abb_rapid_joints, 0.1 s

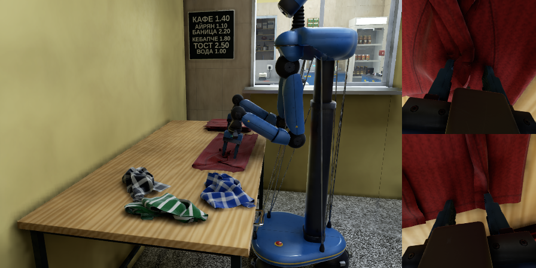R joints 6 -5 126 1 -112 -95, 411 -245 827, 15 0 -99, 99 0 15, 50. L joints 9 -15 136 2 -110 -98, 356 254 833, 20 0 -98, -98 0 -20, 50. Torso joints 617. Base. Camera 112 1869 1359, 23 -94 -25, -97 -23 -2
T_ROB_R: MoveAbsJ [5.7,-4.9,125.9,1.1,-112.1,-95.2], vmax, fine, tool0;
T_ROB_R: g_MoveTo 49.8;
T_ROB_L: MoveAbsJ [9.2,-14.9,135.7,1.9,-109.6,-98.4], vmax, fine, tool0;
T_ROB_L: g_MoveTo 49.9;
Set_torso [617.1];
Set_base [0.0,0.0,0.0];

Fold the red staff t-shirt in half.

T_ROB_R: MoveAbsJ [6.0,-7.3,128.3,1.1,-112.2,-95.5], vmax, fine, tool0;
T_ROB_L: MoveAbsJ [10.0,-17.8,138.2,2.1,-108.7,-99.1], vmax, fine, tool0;
Set_base [-0.1,-0.1,0.0];
